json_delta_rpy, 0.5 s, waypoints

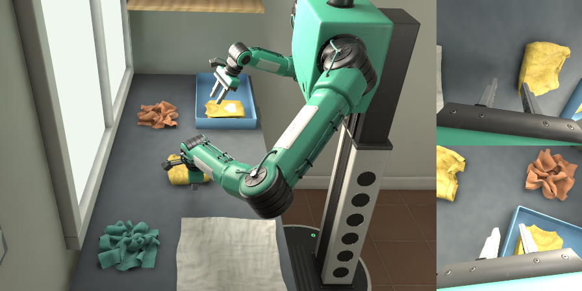R 394 -304 944, 42 0 -91, 46 -86 21, 36. L 474 120 855, 3 -43 -90, 7 -90 43, 44. Base. Camera 460 1300 1782, -4 -83 -55, -100 3 3

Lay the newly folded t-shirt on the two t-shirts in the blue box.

{"left": {"position": {"x": 11.6, "y": -58.4, "z": -39.3}, "rotation": {"roll": -8.8, "pitch": -0.8, "yaw": -1.5}}}
